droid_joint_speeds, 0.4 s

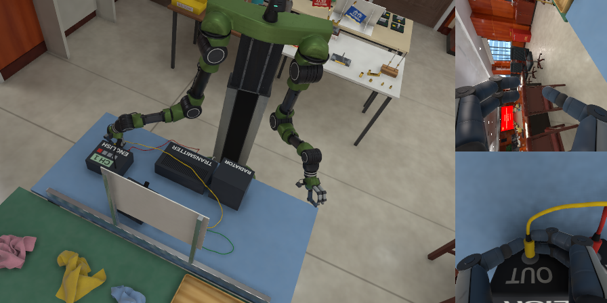R joints 62 5 81 -27 -52 -127, 282 -664 25, 10 -5 -99, 21 98 -3, 8, tips 0 -17 129, 12 7 130, -12 10 131. L joints 25 -10 125 0 -80 0, 530 430 288, 88 41 -26, -24 -11 -97, 32, tips 0 25 130, 12 -24 131, -12 -24 130. Torso joints 738. Base. Camera 1406 -76 1631, -62 2 -78, -17 97 16

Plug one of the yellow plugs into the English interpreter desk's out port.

[0.00, 0.00, -0.01, 0.00, 0.00, 0.00, 0.89, 0.000, -0.027, 0.010, 0.000, 0.019, 0.008, 0.000, 0.024, 0.008, -0.01, 0.00, 0.00, 0.00, 0.00, 0.00, 0.75, 0.000, 0.000, 0.000, 0.000, 0.000, 0.000, 0.000, 0.000, 0.000, 0.000, 0.000, 0.000, -0.002]
